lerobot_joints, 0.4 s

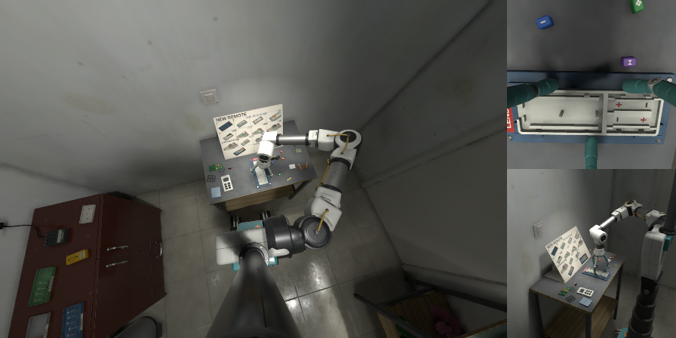R joints 93 42 -115 110 -97 67 91, 421 -122 27, 0 1 -100, -92 38 0, 81, tips 0 -48 200, 39 23 200, -41 23 200. Torso joints 392. Base. Camera 48 -15 1071, 36 -5 -93, -14 -99 0
{"j1.pos": 93.1, "j2.pos": 42.0, "j3.pos": -114.6, "j4.pos": 109.8, "j5.pos": -96.9, "j6.pos": 67.4, "j7.pos": 91.4, "grip.pos": 47, "thumb_x.pos": 0.0, "thumb_y.pos": -48.3, "thumb_z.pos": 199.7, "index_x.pos": 39.5, "index_y.pos": 23.1, "index_z.pos": 199.6, "middle_x.pos": -41.0, "middle_y.pos": 23.3, "middle_z.pos": 200.2, "t1.pos": 392.1, "forward.pos": 0.0, "left.pos": 0.0, "turn_left.pos": 0.0}

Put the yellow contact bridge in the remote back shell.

{"j1.pos": 95.4, "j2.pos": 42.8, "j3.pos": -113.2, "j4.pos": 111.4, "j5.pos": -94.6, "j6.pos": 69.9, "j7.pos": 91.2, "grip.pos": 50, "thumb_x.pos": 0.0, "thumb_y.pos": -50.0, "thumb_z.pos": 199.7, "index_x.pos": 43.0, "index_y.pos": 25.0, "index_z.pos": 199.6, "middle_x.pos": -43.1, "middle_y.pos": 24.6, "middle_z.pos": 200.2, "t1.pos": 392.2, "forward.pos": 0.0, "left.pos": 0.0, "turn_left.pos": 0.0}
